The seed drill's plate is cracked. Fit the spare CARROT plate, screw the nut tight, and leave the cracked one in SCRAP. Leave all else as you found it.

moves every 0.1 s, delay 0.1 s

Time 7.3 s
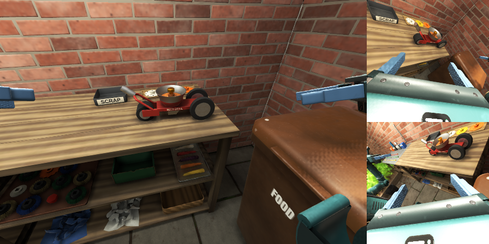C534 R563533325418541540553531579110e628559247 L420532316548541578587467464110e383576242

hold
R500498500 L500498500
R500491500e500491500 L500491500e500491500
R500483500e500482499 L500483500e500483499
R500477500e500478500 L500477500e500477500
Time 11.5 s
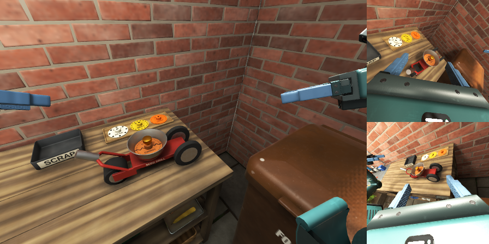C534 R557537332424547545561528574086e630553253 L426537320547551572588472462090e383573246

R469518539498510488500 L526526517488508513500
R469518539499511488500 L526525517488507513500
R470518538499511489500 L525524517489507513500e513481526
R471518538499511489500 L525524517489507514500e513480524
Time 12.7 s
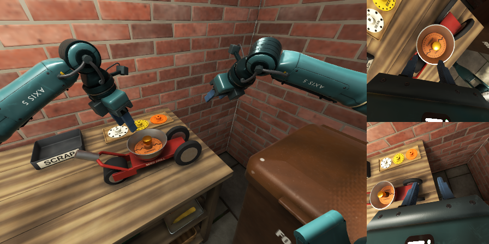C534 R525555370469573561589500546048e609535307 L459569343517597516580496441050e407545280

R500500500 L519518513491506511500
L513512510494504508500
L508507506497502504500
L503503503499501502500
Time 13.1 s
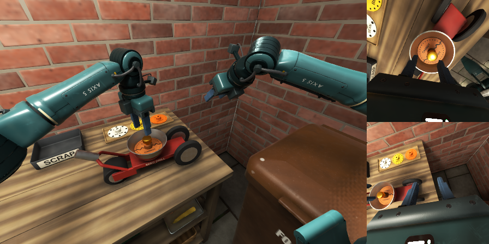C534 R525555370469573561589500546048e609535307 L467577348502600501575500434050e425540287

L501502502
L501501501500500500500
hold
hold
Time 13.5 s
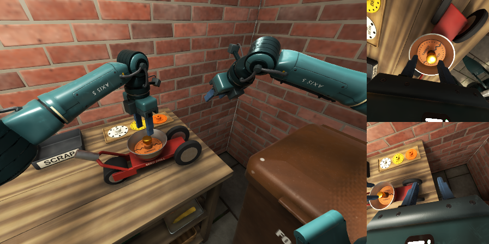C534 R525555370469573561589500546048e609535307 L468578349500600500574500433050e428540288

hold
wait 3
L500501499500503500493
L501502498499507500500
L501504498499512500500
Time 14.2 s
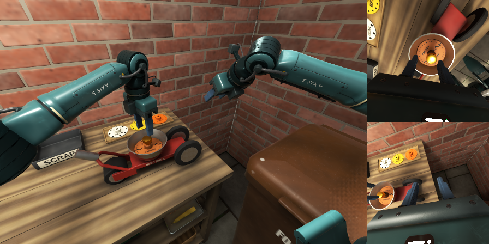C534 R525555370469573561589500546048e609535307 L468578349500600500572500431044e428540288

L502505497500515501500
L501505497500516501500
L501505497500516500500
L501506498500516500500
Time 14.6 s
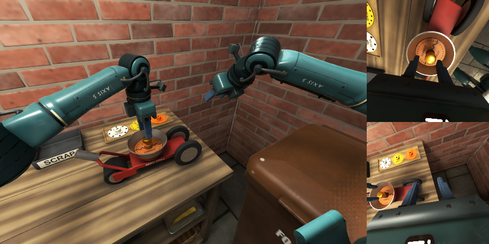C534 R525555370469573561589500546048e609535307 L468580348500600500555500417043e427541288

L502507498500516500500
L502509497499513500500
L501512497499509500500
L501513498
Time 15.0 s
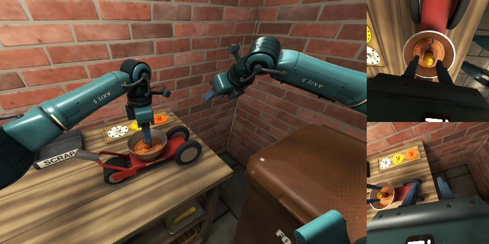C534 R525555370469573561589500546048e609535307 L469584347500600499536500407043e426542288

L500512499500503500500
L500508500500510500500
L500503500500516500500
L500500500500512500500
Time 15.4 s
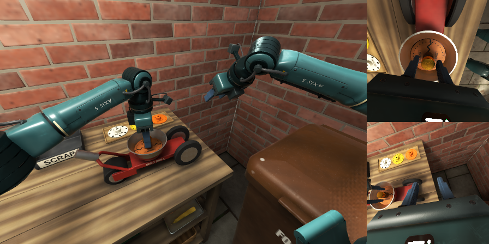C534 R525555370469573561589500546048e609535307 L469588346500600500524500403043e425545287

hold
hold
L500500500500496500460
L500500500500488500460
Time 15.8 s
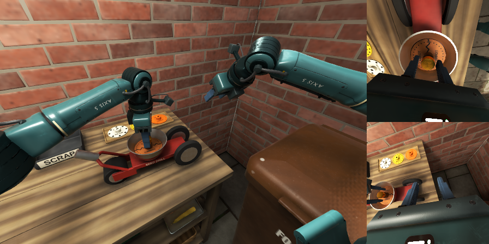C534 R525555370469573561589500546048e609535307 L469588346500600500518500402043e425545287

L500500500500472500460
L501500500501456500500
L501500500501449499500
L501500500501448499500e501506500
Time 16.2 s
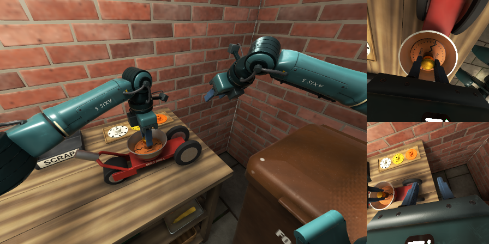C534 R525555370469573561589500546048e609535307 L469588346500600499562499422030e425545287

L500500500501447500500
L500500500501447500500
L500500500502447500500
L500500500502448500500e498497500
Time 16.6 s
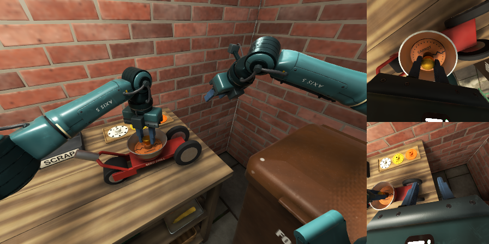C534 R525555370469573561589500546048e609535307 L469588346500600499599500489030e426547288

L500500500501448500500
L500500500501447499500
L500500500501447499500
L500500500501448499500
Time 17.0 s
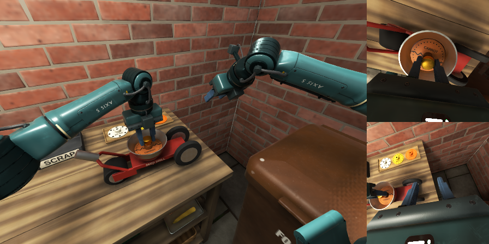C534 R525556370469573561589500546048e609535307 L469588346499600499578501563030e426547287

L500500500501448499500
L500500500502447499500e497497500
L500500500502447499500
L500500500502448499500
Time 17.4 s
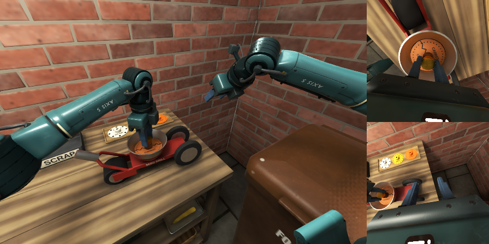C534 R525555370469573561589500546048e609535307 L469588346499600499510501599030e426547288

L500500500502447500500
L500500500502451500500
L500500500502470500500
L500500500501489500500
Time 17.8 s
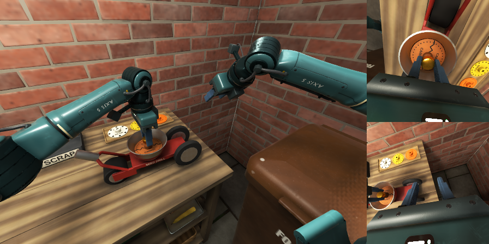C534 R525555370469573561589500546048e609535307 L469588346500600499442501581030e426548288

hold
hold
L500500500501509501510
L500500500501520501509
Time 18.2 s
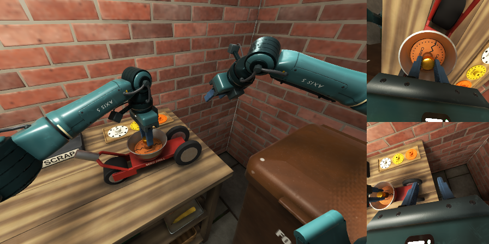C534 R525555370469573561589500546048e609535307 L469588346500600499439501579031e426548288

L500500500500535500500
L500500500500548500500
L500500500500553501500
L500500500499554501500
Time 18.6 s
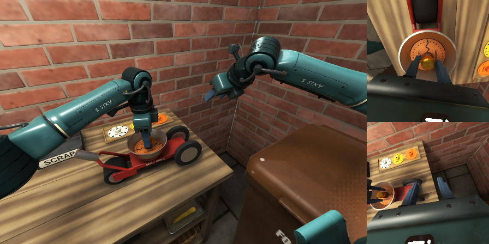C534 R525555370469573561589500546048e609535307 L469588346500600500493500600039e425547287

L500500500499554501500
L500500500499554500500
L500500500499554500500
L500500500499554500500
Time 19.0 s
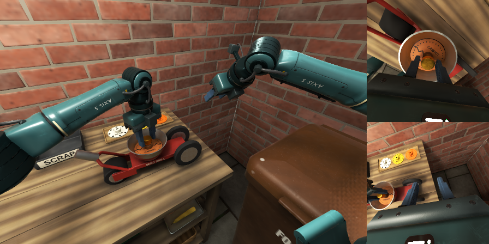C534 R525555370469573561589500546048e609535307 L469588346500600500568500574039e425545287

L500500500500554500500
L500500501500555501500
L500500500499554501500
L500499500499554500500
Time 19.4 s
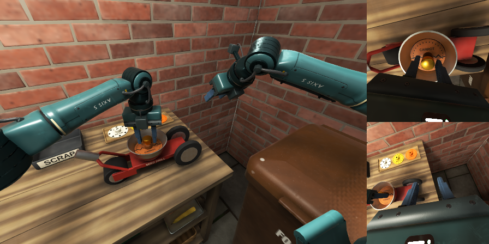C534 R525555370469573561589500546048e609535307 L469588346500600500600500501039e425543287

L500500500499554500500
L500500500499555501500
L500500500499555501500
Re500500500 L500500500500554500500e499502500
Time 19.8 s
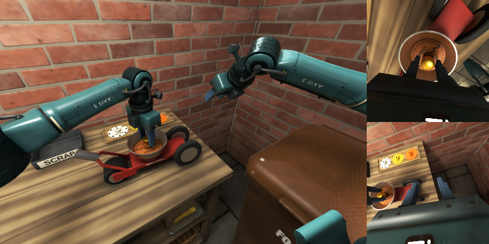C534 R525555370469573561589500546048e609535307 L469588346499600499569500428039e425542287

L500500500500554500500
L500500500499554500500
L500500500499554501500
L500500500499554501500
